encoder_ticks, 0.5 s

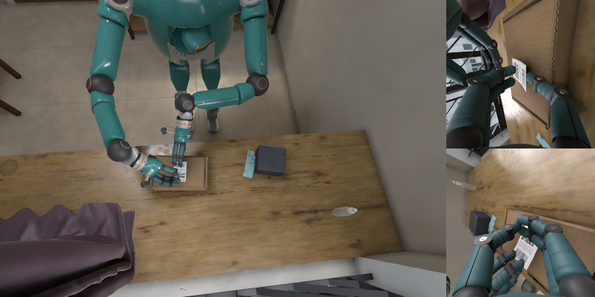R joints 69 35 -25 65 80 -64 106, 684 -92 488, 34 67 -66, 19 -73 -65, 0, tips 0 -7 144, 12 2 146, -12 3 146. L joints 75 21 -59 92 12 -75 65, 604 -79 470, 76 -21 -62, -60 17 -78, 16, tips 0 17 146, 12 -16 147, -12 -16 147. Torso joints 438. Base. Camera 866 31 1354, -32 7 -94, 9 99 5
2832,2449,1761,2789,2957,1315,3258,0,0,-7,144,12,2,146,-12,3,146,2899,2283,1376,3096,2184,1197,2786,16,0,17,146,12,-16,147,-12,-16,147,438,0,0,2048

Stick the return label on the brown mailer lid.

2832,2449,1761,2790,2956,1316,3259,0,0,-6,144,12,2,145,-12,2,146,2895,2281,1374,3090,2180,1204,2787,16,0,17,145,12,-15,147,-12,-16,147,438,0,0,2048
